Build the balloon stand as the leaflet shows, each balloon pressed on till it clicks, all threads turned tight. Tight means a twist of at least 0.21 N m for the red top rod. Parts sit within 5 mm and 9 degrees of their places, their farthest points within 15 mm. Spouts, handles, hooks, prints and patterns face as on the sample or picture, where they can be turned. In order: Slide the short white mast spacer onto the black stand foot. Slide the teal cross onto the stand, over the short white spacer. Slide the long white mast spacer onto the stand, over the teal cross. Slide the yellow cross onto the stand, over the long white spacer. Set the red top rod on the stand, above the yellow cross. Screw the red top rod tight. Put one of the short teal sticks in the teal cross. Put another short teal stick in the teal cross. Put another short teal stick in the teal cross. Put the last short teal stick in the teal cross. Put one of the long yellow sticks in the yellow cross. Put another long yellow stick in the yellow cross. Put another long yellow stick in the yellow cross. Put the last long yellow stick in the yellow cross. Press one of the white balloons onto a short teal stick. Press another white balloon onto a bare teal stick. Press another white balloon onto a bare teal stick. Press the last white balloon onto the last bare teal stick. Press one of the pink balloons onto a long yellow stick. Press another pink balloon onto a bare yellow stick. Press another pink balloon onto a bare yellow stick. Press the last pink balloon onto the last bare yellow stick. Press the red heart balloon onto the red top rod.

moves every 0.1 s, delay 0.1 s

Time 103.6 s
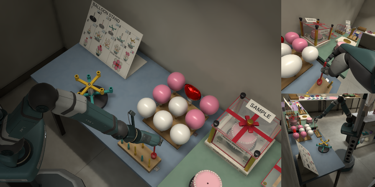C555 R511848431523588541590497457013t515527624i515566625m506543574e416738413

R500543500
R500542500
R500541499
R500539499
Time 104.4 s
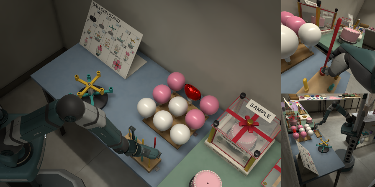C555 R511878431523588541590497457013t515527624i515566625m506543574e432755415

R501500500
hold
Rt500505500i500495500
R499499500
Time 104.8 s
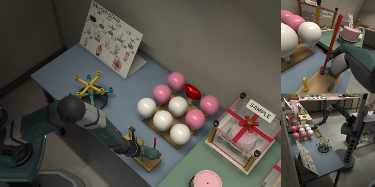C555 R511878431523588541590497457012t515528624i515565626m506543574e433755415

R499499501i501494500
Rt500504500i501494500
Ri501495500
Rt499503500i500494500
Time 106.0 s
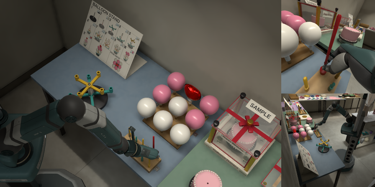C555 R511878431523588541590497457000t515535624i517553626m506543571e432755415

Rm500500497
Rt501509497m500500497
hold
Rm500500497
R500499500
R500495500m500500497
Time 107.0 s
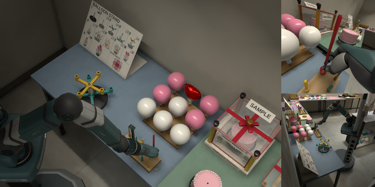C555 R511871431523588541590497457000t515535624i517553626m506544564e429750414

R494464506500498500500
R489461512500497500500
R484461519500496500500
R478464525500494500500
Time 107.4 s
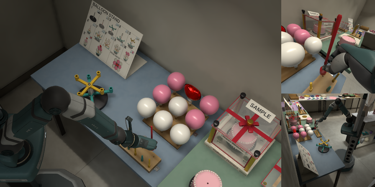C555 R506855436522588542592496461000t515535624i517553626m506544563e417739415

R473468531500493500500
R469473535500492501500
R468478537500491501500
R467482538500490500500
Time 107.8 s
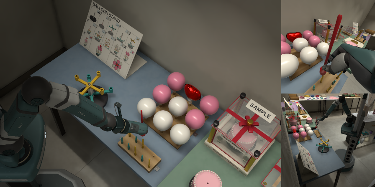C555 R494843449517588544596496472000t515535624i517553626m506544563e404730418

R466485540500490500500
R465487541501490501500
R464489542501489501500
R464491542500488500500
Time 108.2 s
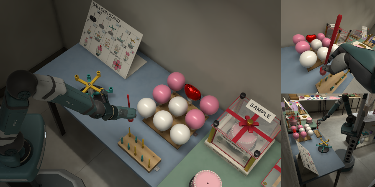C555 R479837466510588546599496486000t515535624i517553626m506544563e393726420

R464493542500488500500
R464493542501488501500
R463494543501488501500
R463494543501488501500
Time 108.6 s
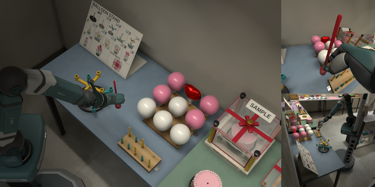C555 R464834482502588547600496504000t515535624i517553626m506544563e386724422

R463494542500487500500t502510497i501491497m500501499
R463494542500487500500
R463494543501487501500
R463495543501488501500
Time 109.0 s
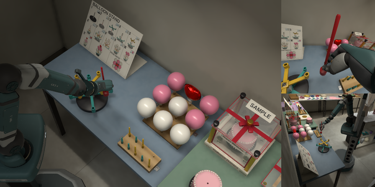C555 R448831499493589546597496522000t515535624i516553626m506545562e381723425

R463496543501488500500
R464500541500488500500
R467505537500489501500
R473511530500492501500
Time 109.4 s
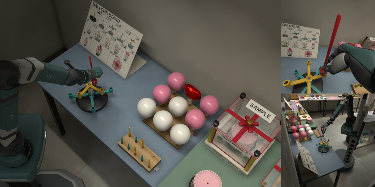C555 R434831515485589544592497538000t515535624i516553626m506545562e380724430

R480516523501494500500
R487520515501496500500
R492522509
R496518504500499500500
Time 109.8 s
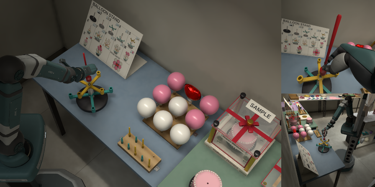C555 R428840522482588543590497544000t515535624i516553626m506545562e383727438

R498513501
hold
R500502500
hold
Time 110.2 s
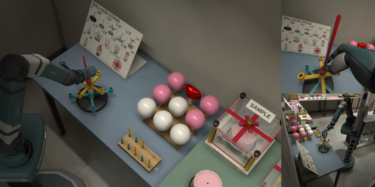C555 R427843523482588543590497544000t515535624i516553626m506545562e384728440

hold
R500502499
R501504499
R501505500
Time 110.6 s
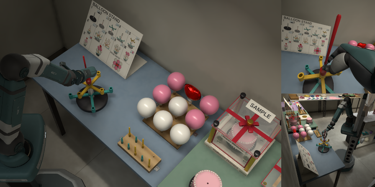C555 R427844522482588543590497544000t515535624i516553626m506545562e384729441

R500504500
R500504500
R500504499
hold
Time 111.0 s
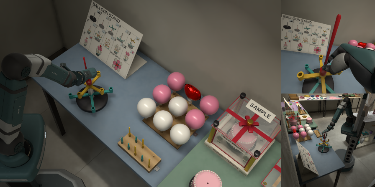C555 R427846522482588543590497544000t515535624i516553626m506545562e385730442

hold
R500500500
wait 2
R500501500
R500502499
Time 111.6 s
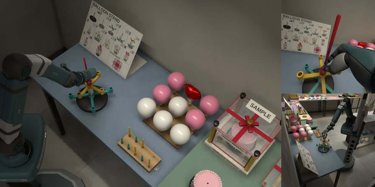C555 R428846522482588543590497544000t515535624i516553626m506545562e386730442

R500503499
R500503500
R500502500
hold
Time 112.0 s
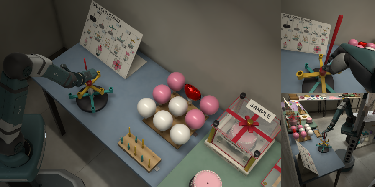C555 R427847522482588543590497544000t515535624i516553626m506545562e386730443

hold
Rt501505499i501495499
Rt499500500i500500501
Rt500498500i500502500
Rt500496500i499504500
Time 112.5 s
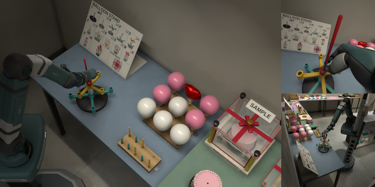C555 R428847522482588543590497544001t515534624i516554626m506545562e386730443

Rt500490500i498514499m500499503
Rt500489500i498518498m500499506
Rt500496500i499512497m500499504
Ri500504499m500499506
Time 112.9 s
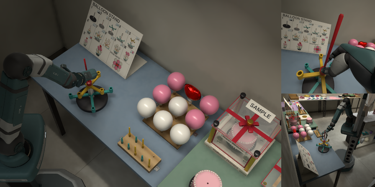C555 R427848522482588543590497544017t515524624i515568625m506544567e386730443

Ri500499501m500501504
Ri500498501m500501504
Rt500501500m500500502
Rm500500502
Rm500500502
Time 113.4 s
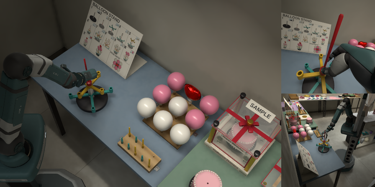C555 R427848522482588543590497544014t515527624i515567625m507544573e386730443

Rm500500502
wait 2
R500490500t500502500i500498500
R500478500t501506499i501494499m500500498
R500464499t500502500i500498500m499500500
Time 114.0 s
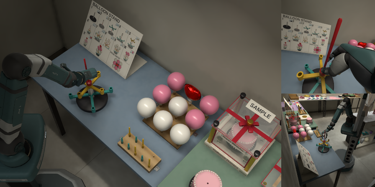C555 R428843522482588543590497544011t515529624i515565625m507544573e384728440

R500453499t500505499i500495499m500500499
R500448500t499500500i500499500m500500501
R500447500t500504499i500495499m500500499
R500448500t500498501i500502501m500500501
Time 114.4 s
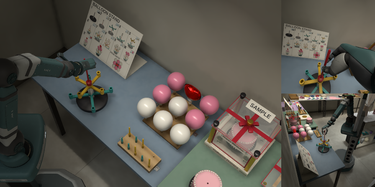C555 R428822522482588543590496544006t515532624i515562625m506544573e375722427

R500451500
R499463501497497498500
R499477502492491496500
R499487505484482491500
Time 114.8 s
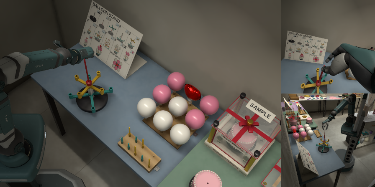C555 R428806522483591537587496549009t515530625i516564626m506544574e371720420

R498494506477473488500
R497497506473465486500
R497499506472460486500
R496499505472457488500
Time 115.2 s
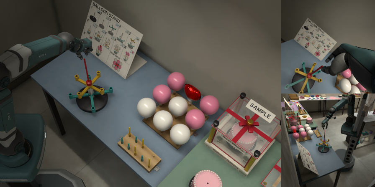C555 R427804523494600495553508584009t515530625i516564626m506544574e375722427

R496500504474456490500
R495500504476454492500
R495500503477453494500
R495500502478452496500
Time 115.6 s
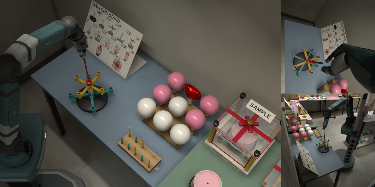C555 R427804523523591464494538592009t515530625i515564626m506544574e380727439

R496500500480452498500
R496501499483451499500
R497502497487449499500
R498503496491448499500
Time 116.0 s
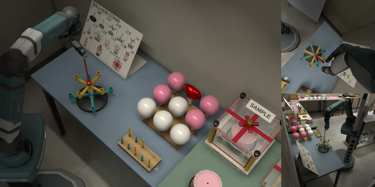C555 R426804523551581470439558553009t515530625i516564626m506544574e382731447

R498504494494448499500
R499504494496448499500
R500504494496448500500
R501505495496450500500
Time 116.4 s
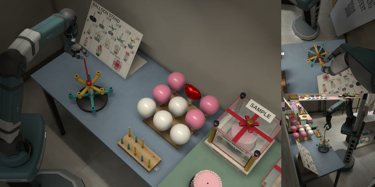C555 R426806522561579510421561491009t515530625i516564626m506544574e380729444

R502507496497453500500
R503513496499459500500
R503517496499464500500
R502515497499473500500
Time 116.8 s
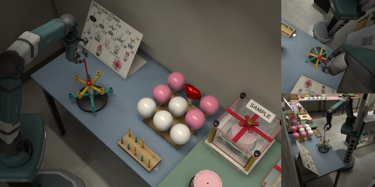C555 R426811522544580541442560445009t515530625i516564626m506544574e380728442

R501511499500482500500
R501506500500491500500
R500502499500497500500
hold
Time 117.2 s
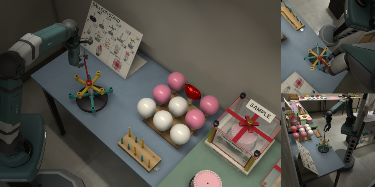C555 R426814522536580548452560436009t515530625i516564626m506544574e380728442

hold
R499500501t500506500i500494500
R499500502500502500500
R499500501500506500500t500506500i501493500
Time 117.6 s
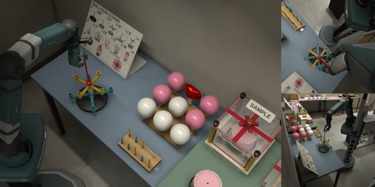C555 R426814522537580548451560437004t515533625i515561626m506544574e380728442

R499500501500510500500t500503499i501496499
R498500501500517500500t501509497i502490497m500500499
R498501502500525500500t501515494i502485494m500500497
R497501504500539500500t501517494i502484494
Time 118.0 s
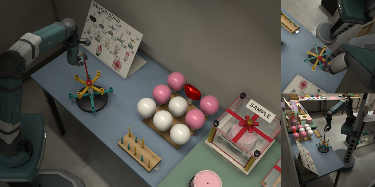C555 R426814522547580537437560450002t515534624i516558626m506544573e380729443

R497500506500552500500t501517494m500500497
R498500507500557500500t503517495m500500497
R499500508501558499500m500500497
R501500508501559499500t505517495m500500497
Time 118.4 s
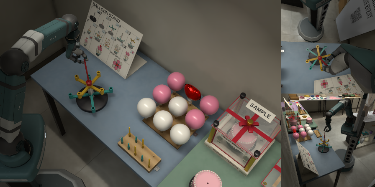C555 R426814523559580491421560511002t513534624i516557625m507544569e382733450

R503500507501559499500
R504500506501559500500m500500497
R505500505501559500500
R506500504500559500500m500500497
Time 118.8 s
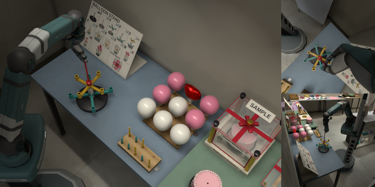C555 R426814524532580449458560568002t514533624i516557625m507544566e386737455

R507500502500558500500
R507500501500558500500
R507500499500559500500t505518494m500501498
R507500498500559500500
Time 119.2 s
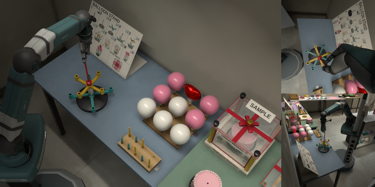C555 R427814524481580442525560576002t514533624i516557625m507545563e390738455

R507500496500559500500
R505500495500559500500
R504500494500558500500
R503500493500558500500
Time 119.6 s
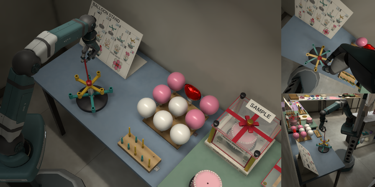C555 R427814524444580478574560530003t514534624i516557625m507545562e390735450

R501500493500559500500
R500500493499559501500
R498500493499558501500
R497500494499559501500t506518494i502487495
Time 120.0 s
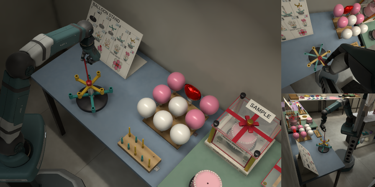C555 R428814523447580528571560463002t514534624i516557625m507545562e386731443

R495500494500559500500
R494500496500558500500
R494500497499558501500
R493500499499559501500
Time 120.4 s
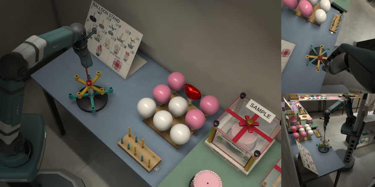C555 R427814522487580559517560422003t515534624i516557625m507545562e382728440

R493500500500555500500
R496500500500535500500
hold
hold
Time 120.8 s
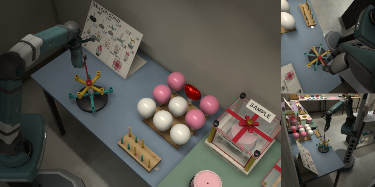C555 R426814522518580557475560424002t515534624i516557625m507545562e381728441

hold
R500500500501497500500t503509498i501493498
R501500500501494500500t499500500i500499500
R501500500501487500500t500498500i500502500
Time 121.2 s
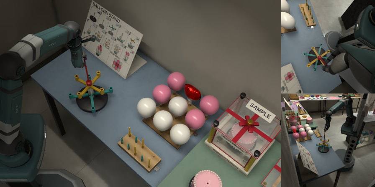C555 R427814522516580558478560423004t515533625i516558626m507545562e381728441

R502500500501478500500t501496500i500504500
R504499500500464500500
R506499501500451500500i499503500
R507500502500446500500
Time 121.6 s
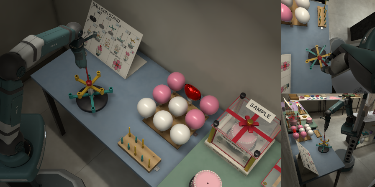C555 R427814522486580558519560422009t515529625i516562625m507545562e382728440

R506500503501445500500i500502500m500500502
R504500504500445500500m500498507
R503500505500445500500i500501500m500499505
R503500506501445500500m500499507
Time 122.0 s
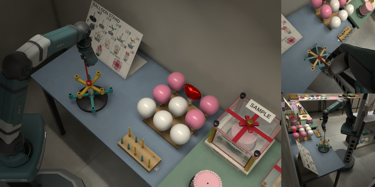C555 R427814523447580529569560460010t515529625i516564626m507544567e387731444

R502500506501445500500t500501500m500500505
R500500505500445500500m499500505
R498500506500445500500
R497500506500445500500m500500502
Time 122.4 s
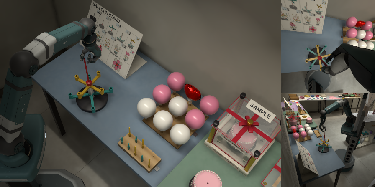C555 R428814523442580482576561523009t515530625i515564625m506543573e390735450

R496500505501444500500m500500501
R495500504500444500500
R495500502500445500500
R494500502500445500500
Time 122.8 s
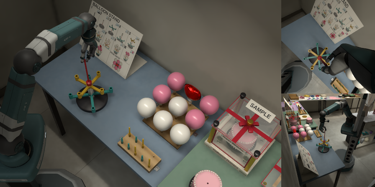C555 R427814524474580445534560572009t516530625i515564625m506543574e390738454

R494499501500445500500
R494500499500445500500
R494500498500445500500
R494499497500445500500
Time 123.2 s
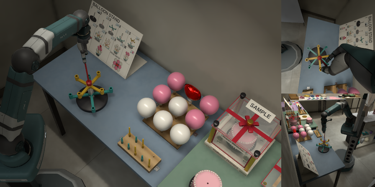C555 R426814524522580444471560574009t516530625i515564625m506543574e387738455

R495499496500446500500
R496500494500445500500
R497500494500445500500
R498500494500445500500
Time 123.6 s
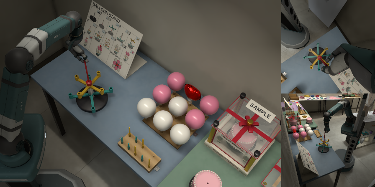C555 R426814523556580478426560530009t516530625i515564625m506543574e383734451

R500500494500445500500
R501500493499445500500
R502499493499445500500
R503499494500445500500
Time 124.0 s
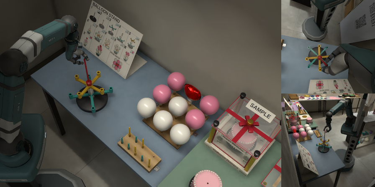C555 R426814522555580526428560466009t516530625i515564625m506543574e380730445

R504500496500449500500
R502500497500468500500
R501500499500488500500
hold
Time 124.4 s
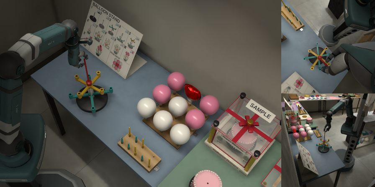C555 R426814522536580549453560436009t516530625i515564625m506543574e380728442

hold
R500500501500501500500t499506500i500495500
R500500501500503500500
R499500501500506500500t500506500i501494500
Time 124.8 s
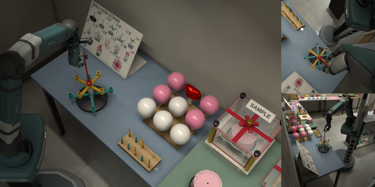C555 R426814522537580548451560437004t515533625i515561626m506543574e380728442

R499501500500510500500t501504499i501496499
R498501501500517500500t501509497i501491497m500500498
R498501502500525500500t502515494i502486494m500500497
R498500504500539500500t502517494i502486495m500500497
